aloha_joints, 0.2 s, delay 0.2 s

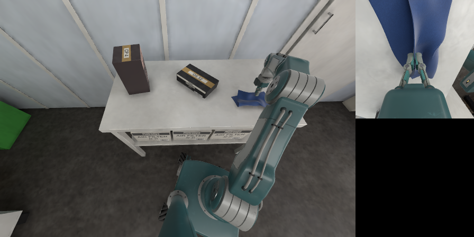R joints 8 51 65 -9 71 67, 633 -110 49, -13 -13 -98, -94 -31 16, 2. Base. Camera 4 177 625, 45 17 -88, 35 -94 0
[0.132, 0.882, 1.141, -0.155, 1.233, 1.169, 0.03, 0.000, 0.000, 0.000]

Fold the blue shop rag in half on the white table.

[0.143, 0.871, 1.159, -0.134, 1.212, 1.120, 0.00, 0.000, 0.000, 0.000]
